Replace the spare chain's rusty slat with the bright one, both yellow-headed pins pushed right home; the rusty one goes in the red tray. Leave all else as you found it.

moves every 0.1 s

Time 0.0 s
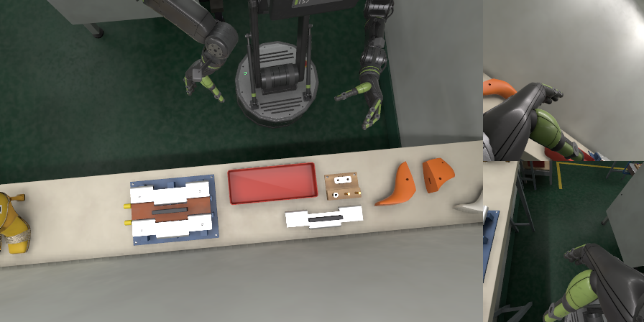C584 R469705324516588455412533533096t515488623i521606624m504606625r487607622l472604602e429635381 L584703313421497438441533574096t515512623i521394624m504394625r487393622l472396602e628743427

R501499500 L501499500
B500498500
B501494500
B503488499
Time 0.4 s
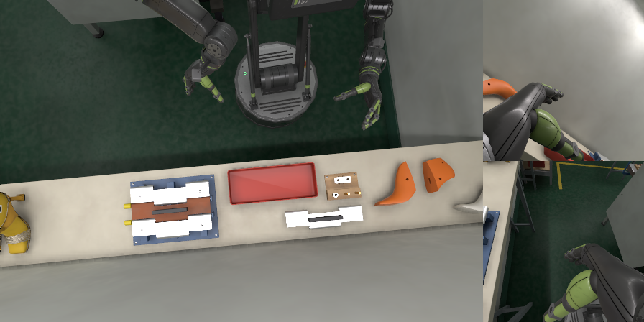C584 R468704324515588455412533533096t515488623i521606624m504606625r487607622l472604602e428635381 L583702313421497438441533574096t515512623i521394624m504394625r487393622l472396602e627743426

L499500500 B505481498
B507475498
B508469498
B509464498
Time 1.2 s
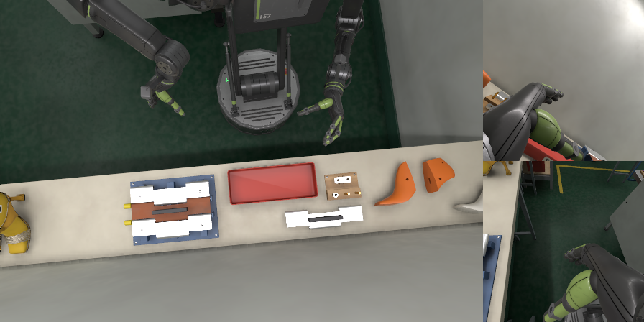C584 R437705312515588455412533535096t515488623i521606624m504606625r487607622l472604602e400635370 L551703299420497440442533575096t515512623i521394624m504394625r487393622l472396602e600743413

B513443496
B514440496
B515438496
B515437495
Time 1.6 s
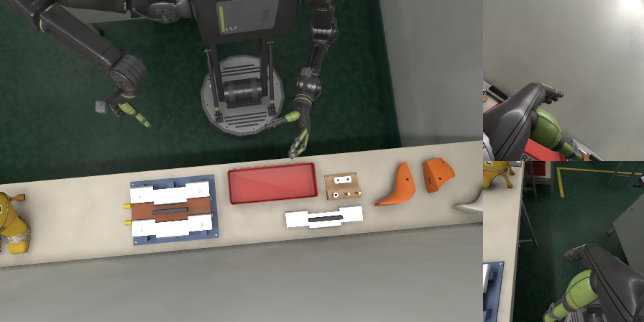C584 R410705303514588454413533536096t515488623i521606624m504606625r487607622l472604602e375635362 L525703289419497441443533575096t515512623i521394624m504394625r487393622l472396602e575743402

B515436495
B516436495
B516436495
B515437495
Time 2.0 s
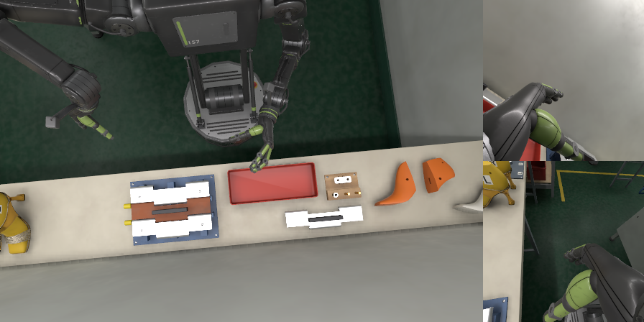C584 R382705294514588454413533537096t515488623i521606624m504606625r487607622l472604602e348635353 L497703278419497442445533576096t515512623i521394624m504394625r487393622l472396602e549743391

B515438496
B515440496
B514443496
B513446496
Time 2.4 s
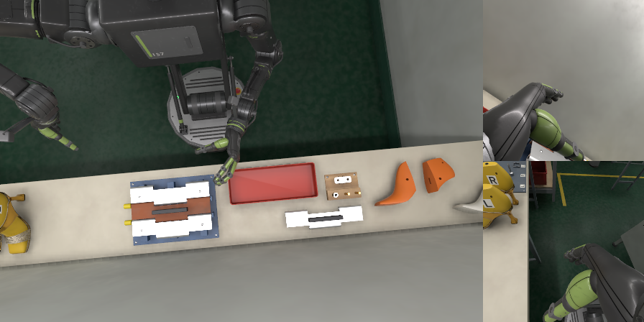C584 R357705285513588454414533538096t515488623i521606624m504606625r487607622l472604602e323635345 L471703268418497443445533577096t515512623i521394624m504394625r487393622l472396602e524743380

B512450496
B511454496
B510459497
B509464498
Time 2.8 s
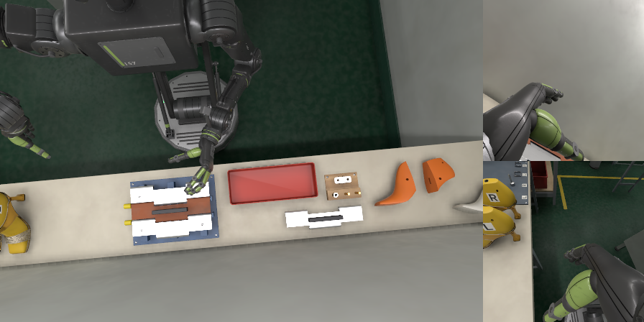C584 R337705280513588454414533539096t515488623i521606624m504606625r487607622l472604602e303635339 L451703261417497444446533577096t515512623i521394624m504394625r487393622l472396602e505743372

B508469498
B506475498
B504481498
B503487499
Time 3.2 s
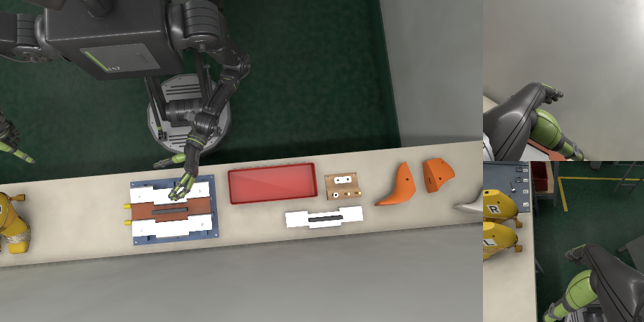C584 R327705277512588454414533540096t515488623i521606624m504606625r487607622l472604602e292635336 L441703257417497444447533578096t515512623i521394624m504394625r487393622l472396602e494743368

B502493500
hold
hold
hold
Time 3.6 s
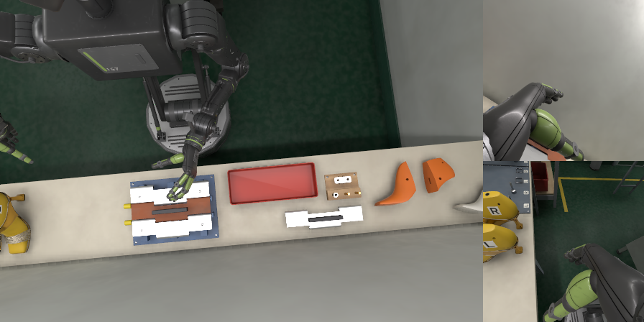C584 R326705276512588454414533540096t515488623i521606624m504606625r487607622l472604602e290635335 L440703257417497444447533578096t515512623i521394624m504394625r487393622l472396602e492743367

hold
hold
hold
hold
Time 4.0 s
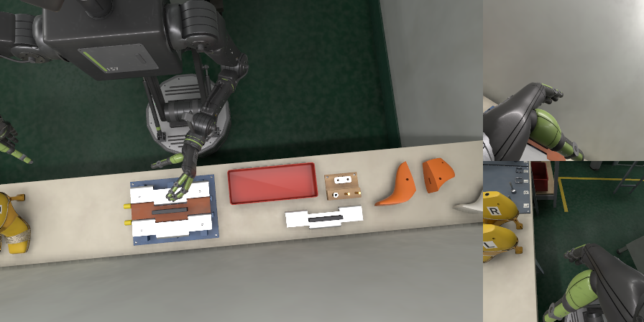C584 R326705276512588454414533540096t515488623i521606624m504606625r487607622l472604602e290635336 L440703257417497444447533578096t515512623i521394624m504394625r487393622l472396602e492743367

hold
hold
Ri499500500m500493500r500499500
Ri497500500m500467494r500480501l501492504
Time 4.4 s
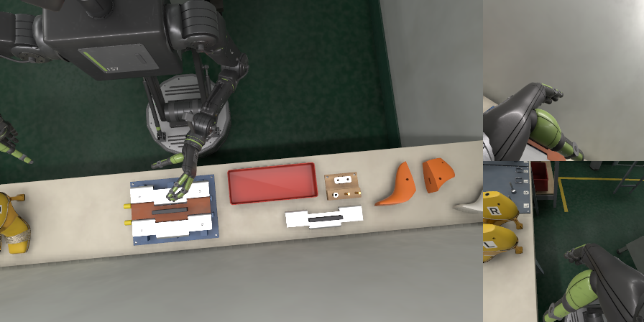C584 R326705276512588454414533540096t515488623i521606624m504602625r487606622l472604602e290635336 L440703257417497444447533578096t515512623i521394624m504394625r487393622l472396602e492743367

Ri495500500m501444473r501448487l503463506
Ri495500500m502449457r502437457l507439486
Rm501472460r502458447l506446460
Rm501492478r502486460l505473455
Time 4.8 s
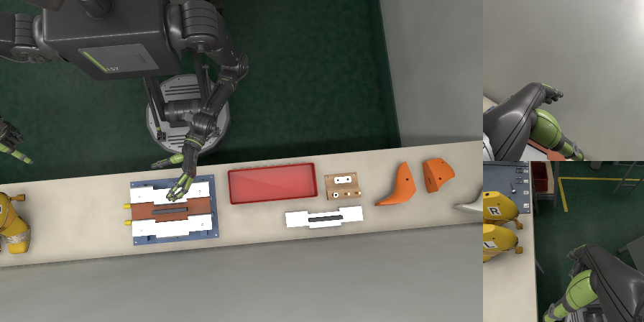C584 R326705276512588454414533540072t515488623i515605624m506544582r489540576l479539579e290635336 L440703257417497444447533578096t515512623i521394624m504394625r487393622l472396602e492743367

Rm501498493r501499487l501496473
Rm500499495r500500498l500500491
Rr500500498
Rl500500498
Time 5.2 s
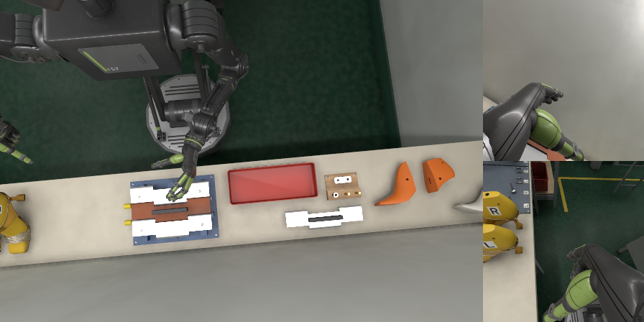C584 R326705276512588454414533540072t515488623i515605624m506543575r490540568l479538563e290635336 L440703257417497444447533578096t515512623i521394624m504394625r487393622l472396602e492743367

Rm500500499
Rr500500498l500500498 Li501500500r500511501l500502501
Rr500500499l500500498 Li502500500m501500500r500542494l502524507
Lm502500500r502564467l506554496
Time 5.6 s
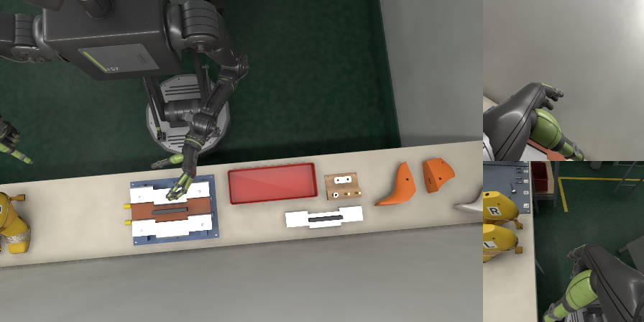C584 R326705276512588454414533540072t515488623i515605624m506543575r490540566l479539560e290635336 L440703257417497444447533578096t515512623i522395624m504394625r487422620l473410608e492743367

Lr503551448l507561468
Li501500500l505539455
Lr501504479l501511465
Ll500499483
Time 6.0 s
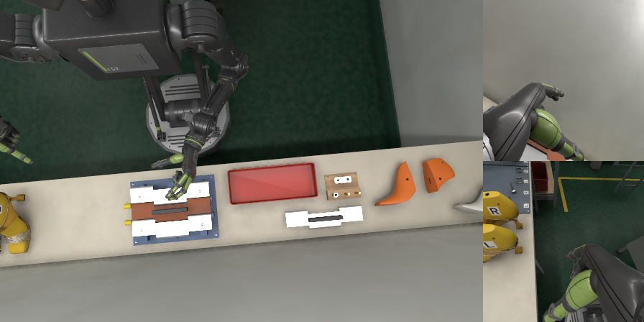C584 R326705276512588454414533540072t515488623i515605624m506543575r490540566l478539560e290635336 L440703257417497444447533578096t515512623i524395624m506394625r490461571l478461564e492743367

Lr500500495
Ll501500497
hold
hold
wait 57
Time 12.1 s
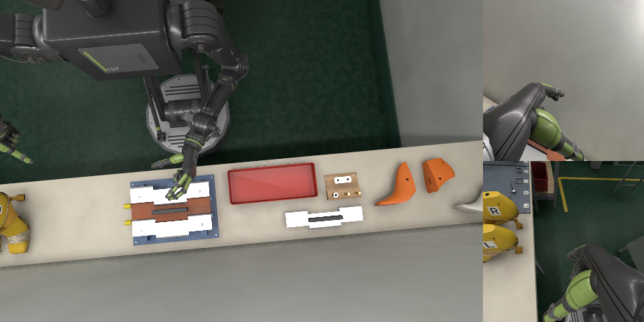C584 R326705276512588454414533540072t515488623i515605624m506543575r490540566l478539560e290635336 L440703257417497444447533578096t515512623i524395624m506394625r490460567l479461560e492743367

R503500497500497498500 L498498499500501499500
R504502495500495497500 L495497498501502498500
Re494515500 L496498498
R502500499500499499500e493520499
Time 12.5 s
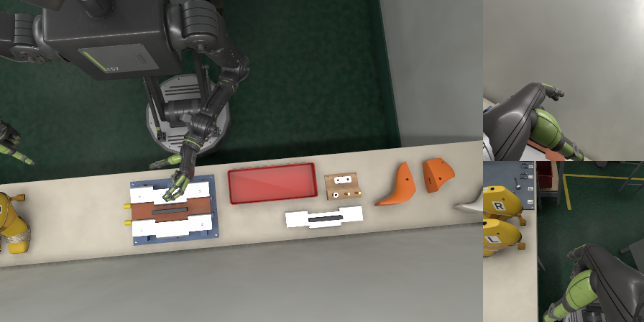C584 R327706275517588455414535536072t515488623i515605624m506543575r490540566l478539560e288638336 L438702256416499446449534579096t515512623i524395624m506394625r490460567l479461560e493743365

Re493522498
R503500496500496497500t500511502i500483502 L497498499500502499500t500489501i500515501m500512500
R508503489501489493500e494517503 L489495495501504496500
R512503482500482489500t500513501i500485501e494519506 L481494492502506493500t500487501i500513500m500512500
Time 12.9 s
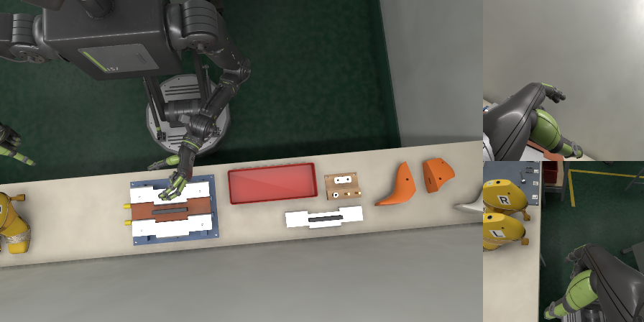C584 R329706273525587457413540530057t515496625i515592626m506543575r490540566l478539560e286647336 L435701256414502448452534581084t515504624i524407626m506403625r490460567l479461560e494743361

R514501477499478487500t500510500i500490500e494523505 L477493491502508491500t500488500i500510500m500512500
R516496475497476487500t500509500i500489500 L477494492502509489500t500487500i500512500m500512500
R517493475496475488500t500510500i500489500 L479495494503508488500t500488500i500512500m500512500
R518491475494474490500t500509500i500489500e497532493 L481496495503507487500t500489500i500512500m501512500
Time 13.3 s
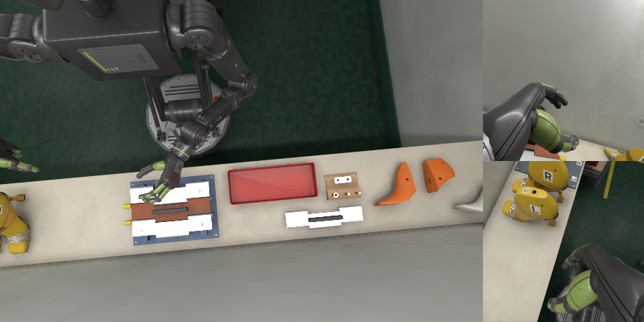C584 R336705263554578469418557498038t515508625i515579626m506543575r490540566l478539560e283657337 L425700252410517459468538587055t515489624i524421626m506417625r490460567l479461560e500740346

R519491475491474491500t500509500 L483498496502507486500t500490500i500512500m501512500
R520492474489474492500t500509500i500494500e502548484 L485500497502507485500t500491500i500505500m500512500
R521492474488474493500t500509500i500495500 L488501498503506484500t500490500i500506500m500505500
R523493475487474495500i500498500 L492502498503505484500t500497500m500505500
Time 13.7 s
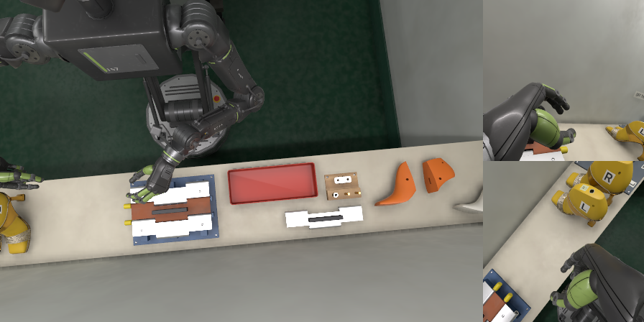C584 R345702252573567484434563460023t515519625i515571626m506543575r490540566l478539560e284676330 L418701251413538469485539591032t515478625i524430626m506431625r490460567l479461560e506733330

R523495476486475496500t500503499i500493499m500500499r500500499 L496503498502504483500t500496500
R524498476484476497500t500504499i500499499m500501500r499500500 L499504499502504483500i500502499m500502499
R525501477483477499500t500504499i500496499r500500499 L501504499502503483500t500493499i500504499m500504499r500499498l500500498
R526505478482477500500t500503500i500502500r500500501 L504505498501502482500t500498500i500501500m500502500r500499499l500500499e509478478
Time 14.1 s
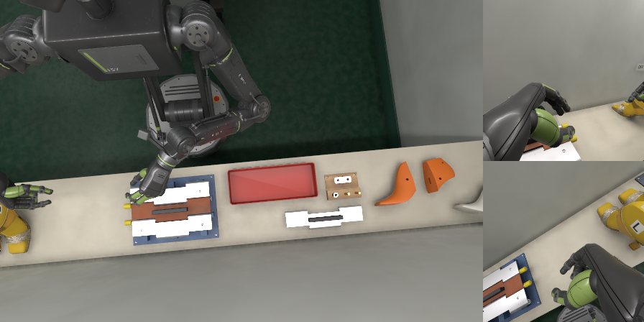C584 R355701242579561499458553426016t515524624i516567625m506544574r490540566l478539560e290690321 L417704250424560475500538592024t515473624i524435625m507434625r490460566l479461560e510724319

R527510479482478501500t500502500i500497500m500500499r501500500 L508505497501501482500i500499501m500500501e508477480
R528516479481479501500t500506499i500493499m500500497r500500498l501501498 L512504497502500482500r500500501l500500501e507479482
R530521479480480502500t499500500i499501500m500499500r499500500l501500500 L514504497502500482500m500499500e506480483
R531525480480481503500m500500501r500500501 L516503497501499483500e506481485
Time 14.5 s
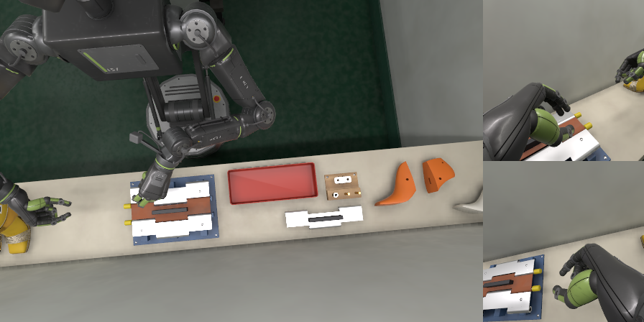C584 R367708232577564508485529405010t515528624i515563625m506544572r490540565l479539559e298701314 L422707248443579477510534593024t515473625i524434626m507434626r490460566l479461559e513715312

R531526480480482504500t500497501l500500501 L518501497501498483500
R530526481482485503500 L517500498501498485500
R527525482486490501500 L514500498501499489500
R523524485491494498500 L509500499501499493500
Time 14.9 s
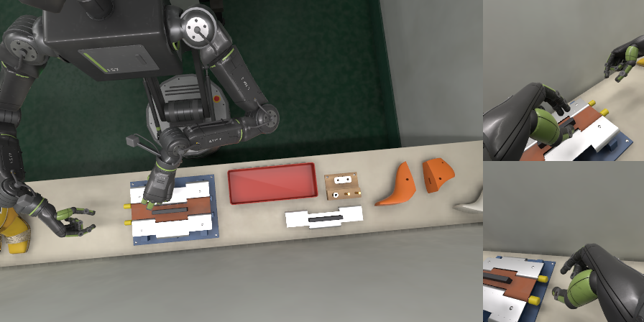C584 R380720223573568508507504400015t515525625i515568625m506544574r490540566l479539560e308711308 L429709247462590477515530594024t515473625i524434626m507434625r490460566l479461560e515709307

R518523488496497496500 L505499501
R512519491499500496500
R508512494500501497500
R504506497 L500499501
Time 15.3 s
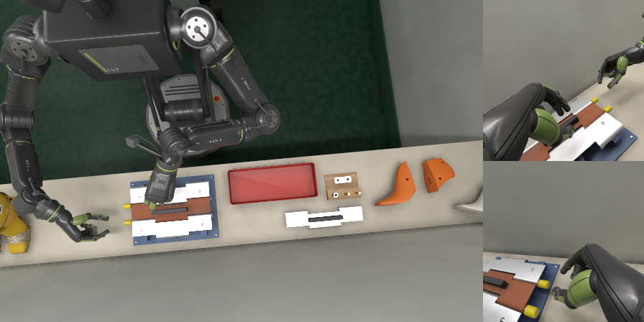C584 R386728219576564508510500401015t515525625i515568625m506544574r490540566l479539560e314716307 L431709247465591477515529594024t515473625i524434626m507434625r490460566l479461560e515708307

hold
R501499501
hold
hold
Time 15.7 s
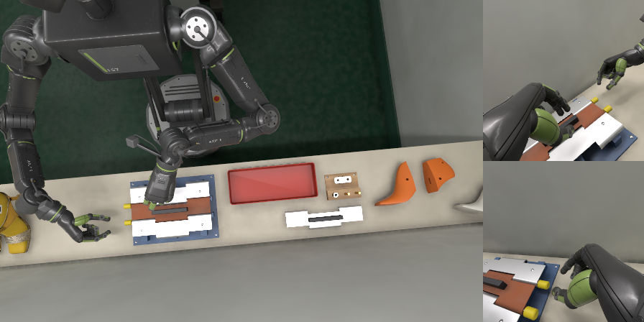C584 R386729218576564508510500400015t515525625i515568625m506544574r490540566l479539560e314716306 L431709246465591477515529594024t515473625i524434626m507434625r490460566l479461560e515708307

hold
hold
R501497502 L501498502
hold
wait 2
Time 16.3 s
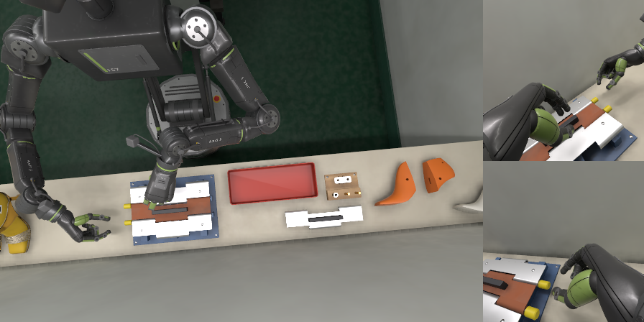C584 R386728219576564507510500400015t515525625i515568625m506544574r490540566l479539560e314716307 L431709247465591477515529594024t515473625i524434626m507434625r490460566l479461560e515708307

R505504502500500498500
R510509502500500497500
R515515503500500496500
R518518504500500496500
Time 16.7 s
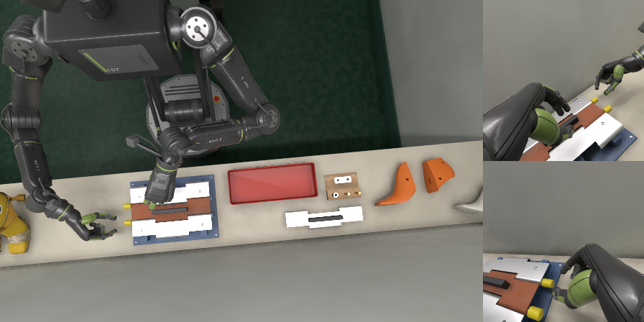C584 R391733219579561508510500400015t515525625i515568625m506544574r490540566l479539560e317719307 L431709247465591477515529594024t515473625i524434626m507434625r490460566l479461560e515708307

R519517504501500496500
R519513503500500497500
R519509503500500498500e514510500
R518504504t500507500i500496500
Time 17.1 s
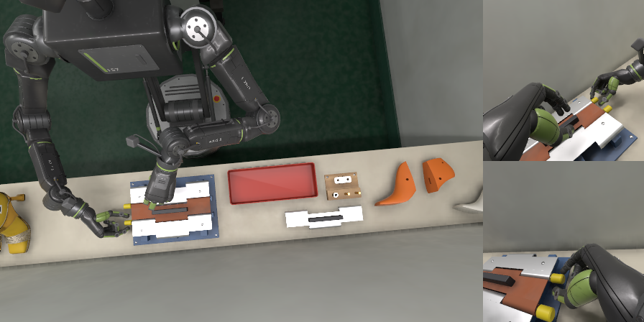C584 R399739220582557508510500401015t515525625i515568625m506544574r490540566l479539560e322724308 L431709247465591477515529594024t515473625i524434626m507434625r490460566l479461560e515708307

R514499503
R510498502t500506500i500496500
R505497501t500505500i501496500
R502498501t500505500i501496500
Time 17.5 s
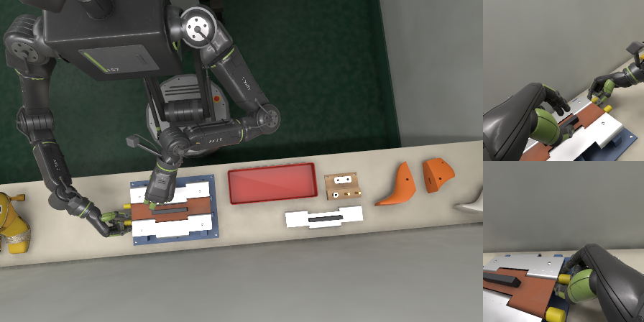C584 R403738221581557508510500400005t515533625i516563625m506544574r490540566l479539560e324725307 L431709247465591477515529594024t515473625i524434626m507434625r490460566l479461560e515708307

Rt500505500i501495500
Rt500507498i500494498r500500499
Rt502520492i503481493m500500497r500500497l500500498
Rt504531484i506470485
R497498501500500501500t504533483i506468483m500500497r500500497l501500497
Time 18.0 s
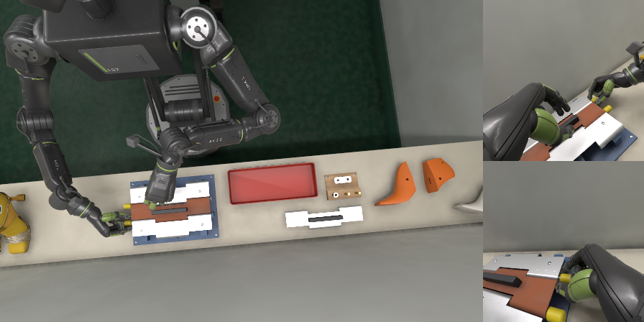C584 R403739221581557508510500401000t515537624i516560625m506544571r490540564l479539558e324725307 L431709247465591477515529594024t515473625i524434626m507434625r490460566l479461560e515708307

R495497500500500503500t503525488i504475488m500500497r500500497
R492497500499500504500t503522490i504477490m500500497l501501497
R491496500499500504500t503525488i504477489m500500497r500500497
R490497499499500505500t503528486i502474487m500500497r500500497l500500498
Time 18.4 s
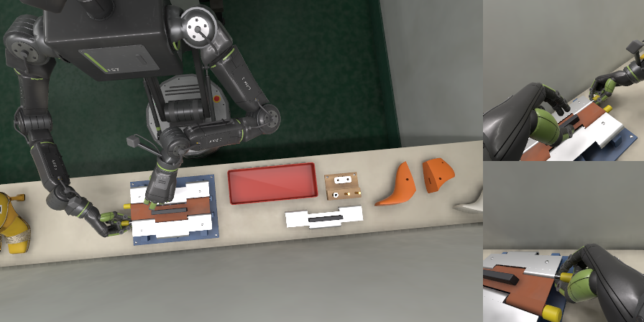C584 R401739221579561508510501401000t517539623i519557624m506544567r491540561l479540555e323724307 L431709247465591477515529594024t515473625i524434626m507434625r490460566l479461560e515708307

R489496499499500505500t503529485i503472485l500500498
R489497500499500504500t501529485i505472485m500501497r499501497l500500498
R490497499499500503500l500501498
R492497499
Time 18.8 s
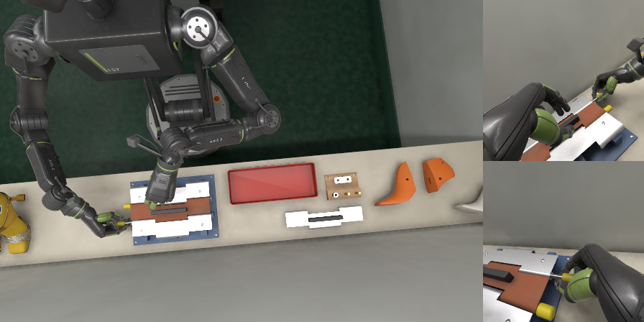C584 R398739221575566508510500401000t519541622i516557624m506545563r490541558l479540553e321722306 L431709247464591477515529594024t515473625i524434626m507434625r490460566l479461560e515708307

hold
Rr500501499l500501499
hold
R497496500500500501500t500521490i504478489
R498495500499500504500t500507497i501492497
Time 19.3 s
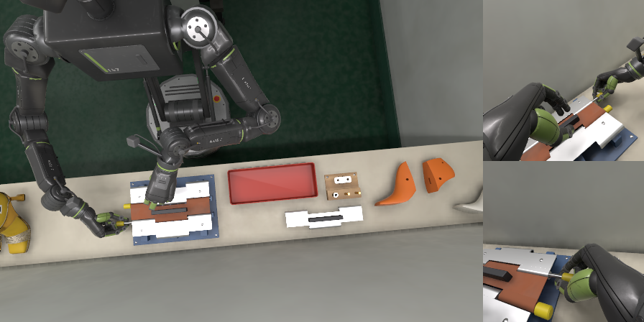C584 R398739221574567508511501401000t518541622i516556624m506546562r490542556l478542551e321721306 L431709247464591477515529594024t515473625i524434626m507434625r490460566l479461560e515708307

R501495500499500508500t500499500i500501500r500499501l500499501
R504495501498500513500
R506495502498500516500
R507499502498500517500
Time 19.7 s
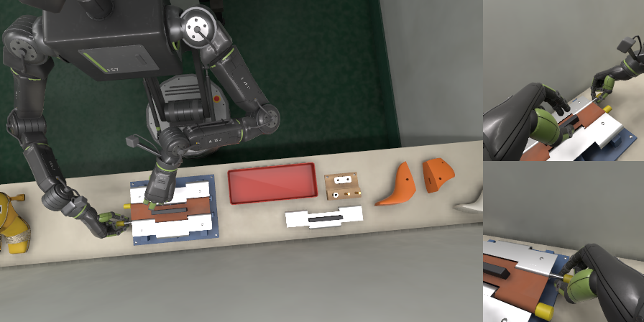C584 R398738220561579506510500401000t518539623i516559624m506546562r490541557l478541552e322719302 L431709247465591477515529594024t515473625i524434626m507434625r490460566l479461560e515708306

R507501501499500516500t498501500m500498512r500500509l501498507
R505502501499500514500t499513495i502486495m500498509r500500506l501499505
R503501501499500512500t500517493i503483493m500499503r500501501l501500501
R502501501499500508500r500500497
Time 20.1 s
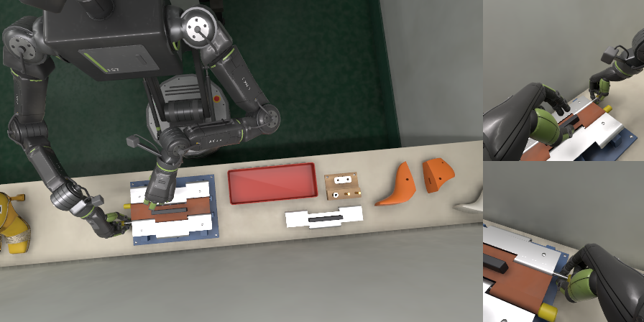C584 R399740220543590505510501400000t516544621i517553622m506544570r490541563l479539557e325717297 L431709247465591477515529594024t515473625i524434626m507434625r490460566l479461560e515708307

R501499501499500504500t502515494i502487494m500500497r500500497
R498498501t503518492i502485493m500500497r500500497l500501498
R494497501t504522488i503482490l500501498e499501502
R487497500500500500500m500500497r500501497l500501498
